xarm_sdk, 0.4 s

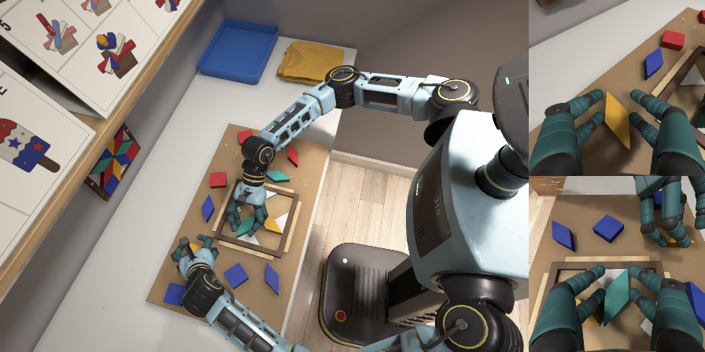R 519 38 912, 7 66 -74, 99 -10 0, 30, tips 19 -23 131, 19 23 131, -19 23 131, -19 -23 131. L 643 121 904, 45 -59 -67, -79 -61 0, 35, tips 19 25 131, 19 -25 131, -19 -26 131, -19 25 131. Base. Camera 369 333 1743, 13 -48 -87, -98 -20 -4
right.set_servo_cartesian([518.8, 38.1, 911.8, 179.7, -41.9, 84.2])
right.set_gripper_position(225)
right.move_thumb(18.6, -23.0, 131.3)
right.move_index(18.6, 22.8, 131.3)
right.move_middle(-18.6, 23.4, 131.1)
right.move_ring(-18.6, -23.4, 131.3)
left.set_servo_cartesian([642.6, 120.5, 903.9, 179.9, -47.8, -52.5])
left.set_gripper_position(264)
left.move_thumb(18.6, 25.4, 130.9)
left.move_index(18.6, -25.5, 130.9)
left.move_middle(-18.6, -25.8, 131.1)
left.move_ring(-18.6, 25.3, 131.1)
base.move(0.0, 0.0, 0.0)

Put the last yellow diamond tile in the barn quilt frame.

right.set_servo_cartesian([518.5, 39.3, 910.1, 179.7, -41.8, 84.2])
right.set_gripper_position(321)
right.move_thumb(18.6, -28.9, 131.3)
right.move_index(18.6, 28.8, 131.3)
right.move_middle(-18.6, 27.2, 130.6)
right.move_ring(-18.6, -27.1, 130.3)
left.set_servo_cartesian([642.6, 120.8, 903.7, 179.9, -47.8, -52.4])
left.set_gripper_position(0)
left.move_thumb(18.6, 8.5, 124.8)
left.move_index(18.6, 0.5, 121.2)
left.move_middle(-18.6, 0.9, 121.1)
left.move_ring(-18.6, -1.5, 121.1)
